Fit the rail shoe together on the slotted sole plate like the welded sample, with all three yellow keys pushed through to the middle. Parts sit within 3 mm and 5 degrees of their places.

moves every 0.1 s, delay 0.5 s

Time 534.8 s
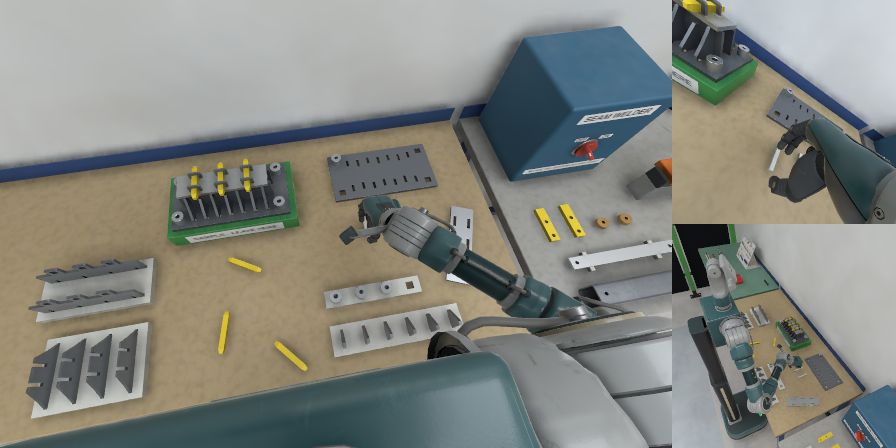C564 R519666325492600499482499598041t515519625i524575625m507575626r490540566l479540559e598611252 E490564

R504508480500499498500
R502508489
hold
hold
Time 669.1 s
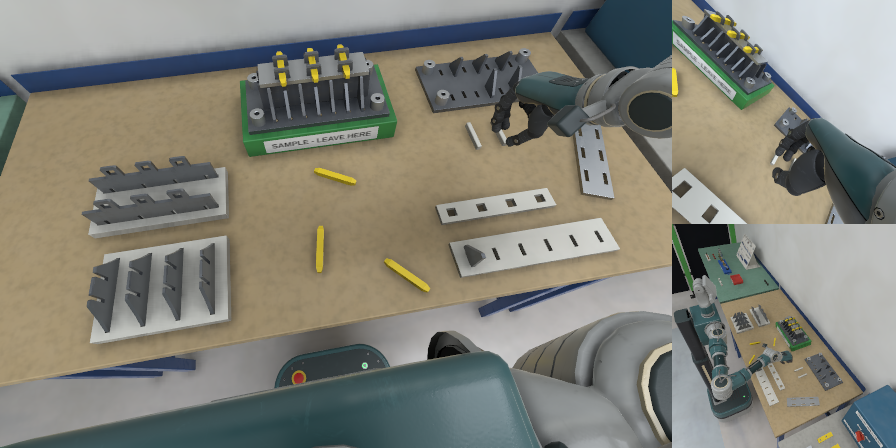C564 R571601341495599510458489590017t514531624i523562625m506563625r490540566l479539559e624547244 E490564

R493504476500480500500
R492504477500480499500t501499500i500501500
R492504477500480499500
R492505476499480500500e500507495
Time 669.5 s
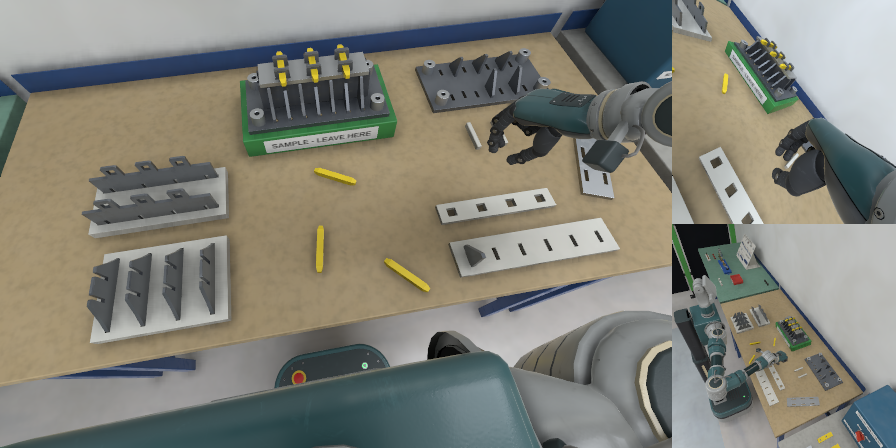C564 R568602332493600507435490575017t514531624i523562625m506563625r490540566l479539559e624546239 E490564

R493505476499481500500
R493505477499481500500m500501500
R492506477500480499500
R492506477500480499500
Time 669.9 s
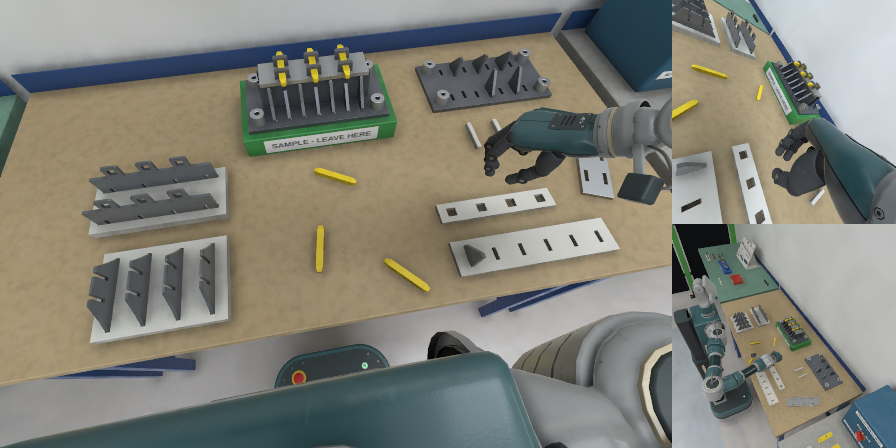C564 R565604322492600506416490554018t515530624i523563625m506563625r490540566l479539559e624547236 E490564

R492505476499480499500
R492505476499480500500i500501500
R492506477499481500500
R493507479500482499500
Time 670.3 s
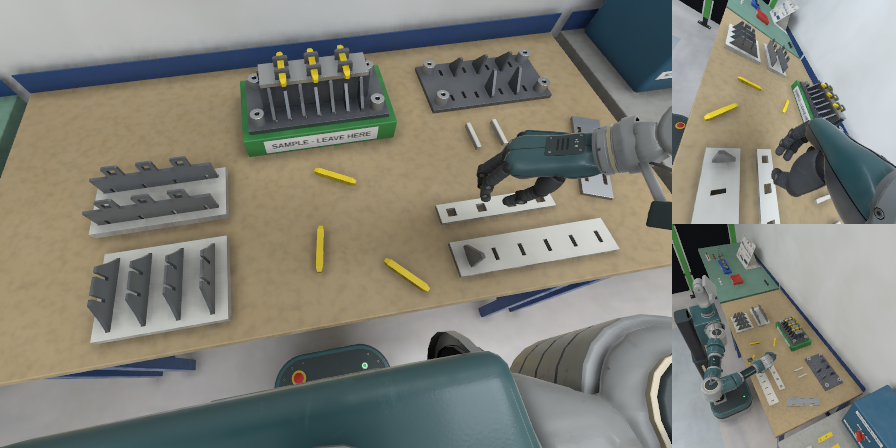C564 R563606313491600503405490529019t515530624i523563625m506564625r490540566l479539559e624549234 E490564

R493507482500485499500
R494508486500488500500
R496509490499492500500
R498507494499495500500
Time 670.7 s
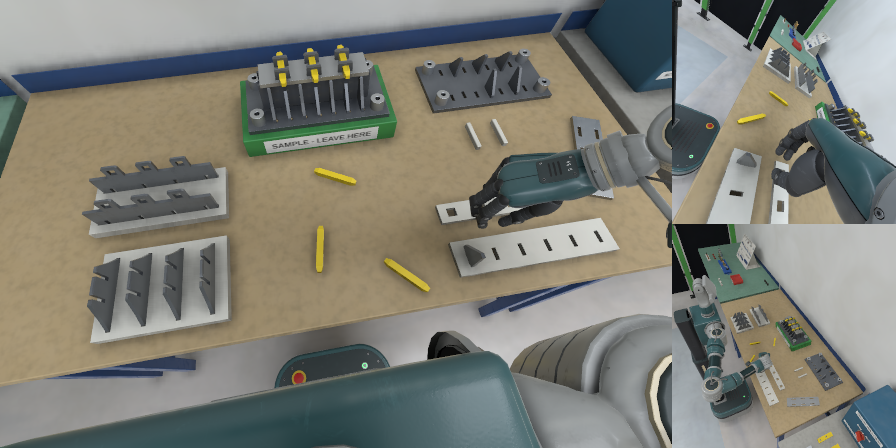C564 R560609303491600500400491502019t515530624i523564625m506564625r490540566l479539559e624549235 E490564

R499504497
R499501499
hold
hold
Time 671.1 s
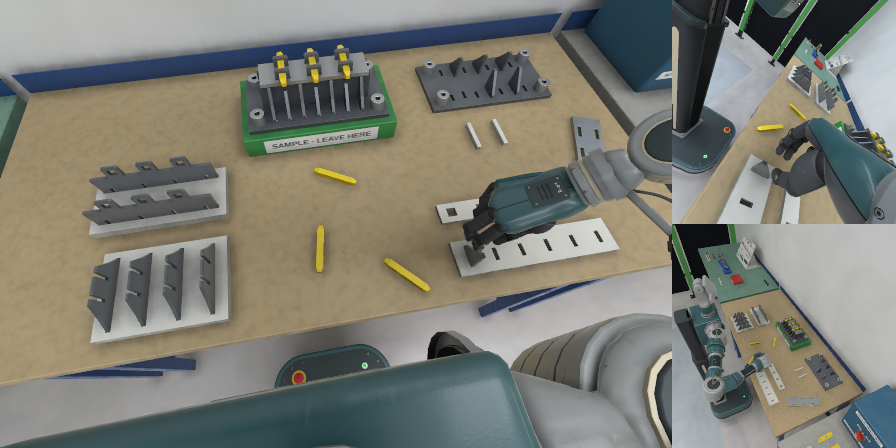C564 R558612297491600499402491484019t515530624i523564626m506564625r490540566l479539559e624548236 E490564

hold
hold
R499500501
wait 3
R499506499
R499512498i500499500
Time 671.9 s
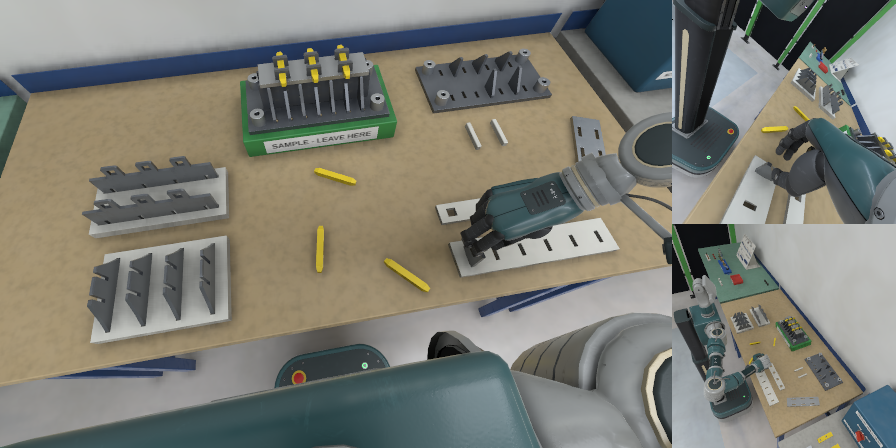C564 R558613297491600498402491483019t515530624i523564626m506564625r490540566l479539559e624548237 E490564

R499519498t500504499i500497499m500498499r500500499
R499523499t500501500i500498500m500498500r499500500
R499521499t500503500i500498500m500499500r500500499
R499516500501500499500t500508498i500497499m500497499r500500498l500500498
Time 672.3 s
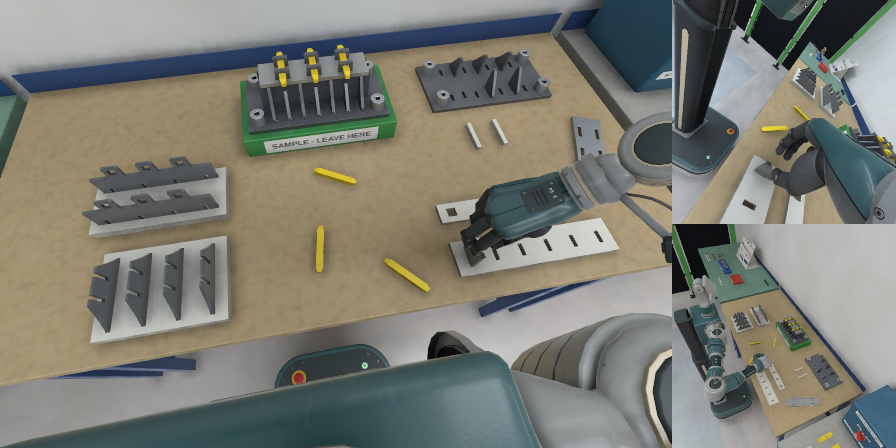C564 R558614297491600498402491483019t515530624i523564626m506564625r490540566l479539559e624548238 E490564

R499508499t500499500i501500500m500500501r501500500l501500500
Rm500500501r500500501e500504499
Ri500502501l500500501
Rt500500501i500498500m500497500
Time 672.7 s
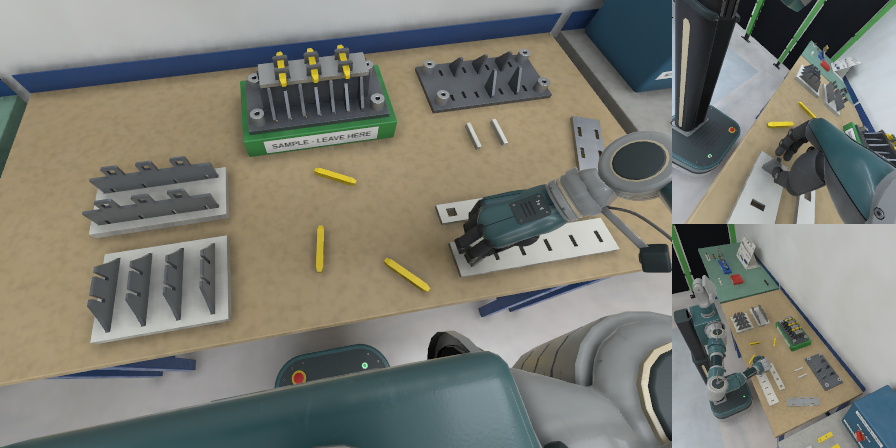C564 R558622297491600498402491483015t515532624i523562625m506562625r490540566l478539559e624548240 E490564

Rt500503501i500495500m500495500
Rt500504501i500495500m500495500
Rt500505500i500495500m500495500
Rt500506500i500495500m500494500
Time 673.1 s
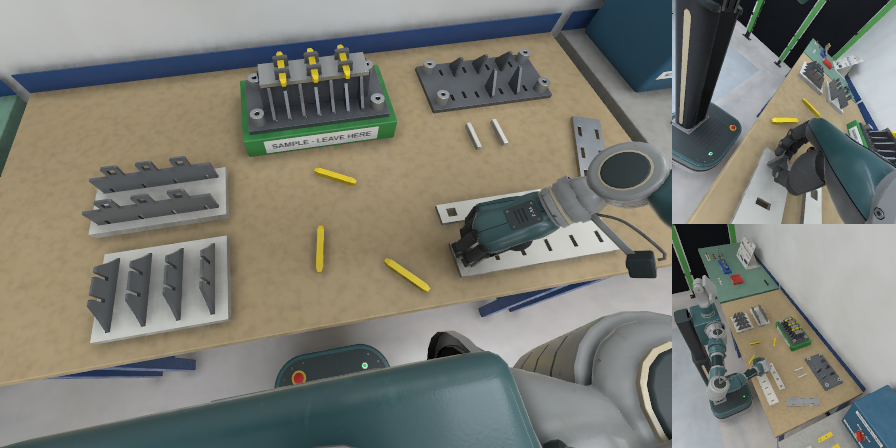C564 R558624297492600499402492483015t515532624i524562625m506562626r490540566l479539559e624549241 E490564

Rt500506500i500495500m500494500
Rt500502499i500497500m500499499
Rt500508497i499497499m500497498r500500499l501500499
Rt501515494i498495497m500495496r500500497l501500497
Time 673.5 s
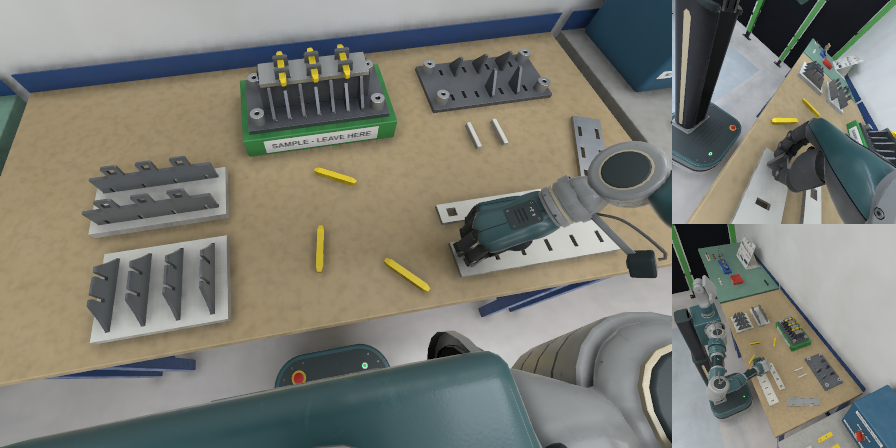C564 R558624297492600499402492483008t515535625i524557625m506557626r490540566l478539559e624549241 E490564

Rt502518493i498494497m500492496
Ri498493497m499492496r500500497
Ri498492497r500500497l501501498
Rm499491496l501501498
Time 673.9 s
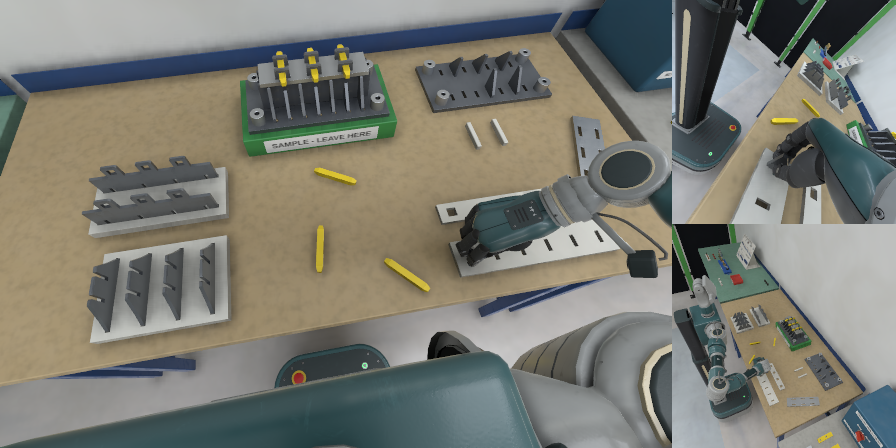C564 R558624297492600499402492483003t515536625i524554626m506555626r490540566l478539559e624549241 E490564

Rt501515495r500500497l500500498
Rr500500497l500500498
hold
R499498500t502516494m499492496r500501498l500501498
